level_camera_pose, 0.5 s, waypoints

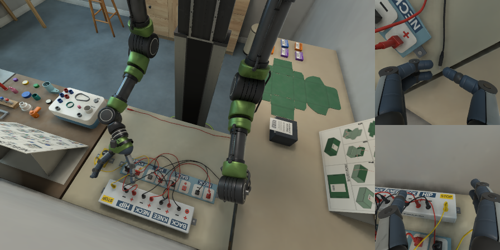R -237 670 173, -12 28 -95, -99 -6 11, 126, tips 0 -72 146, 12 72 147, -12 72 147. L 228 766 146, 0 100 -1, 82 0 58, 17, tips 0 18 129, 12 -16 131, -12 -16 131. Base. Camera 810, 5 85 52, 100 -6 0
R441668293488528405401494511126t500500500i500500500m500500500 L557691287500600499582500558017t500500500i500500500m500500500 B500500500

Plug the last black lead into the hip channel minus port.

R441668293488528405401494511105t500511499i500487500m500486500 L557692287500600499582500558016t500501500i500499500m500499500 B500500501
